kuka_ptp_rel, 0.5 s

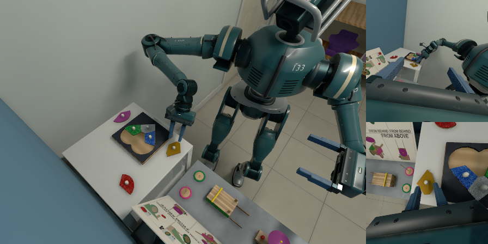R joints 64 77 -71 137 -126 72 60, 415 -273 940, 53 3 -84, 6 -100 0, 32. L joints 43 30 -7 98 -57 89 -43, 435 135 1155, -15 -99 -7, -99 15 4, 110. Torso joints 378. Base. Camera 814 -81 1619, -56 -23 -79, -42 91 3

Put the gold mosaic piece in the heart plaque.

R: PTP_REL {A1 -2.02, A2 -4.04, A3 -1.29, A4 -4.90, A5 -3.41, A6 -1.61, A7 -0.30}
